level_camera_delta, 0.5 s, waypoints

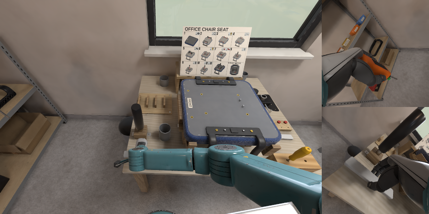R -93 677 293, 0 100 0, 1 0 100, 25, tips 15 26 124, 24 66 125, 6 66 125. L -668 346 372, -5 100 -2, 83 2 -56, 35, tips 22 -20 124, 23 -71 125, 6 -69 125. Base. Camera 746, 0 75 67, 100 0 0

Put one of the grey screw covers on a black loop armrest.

R548340499500501500485t502521493i498488496m500491496 L500499500500500500485t501457483i498524492m499520491
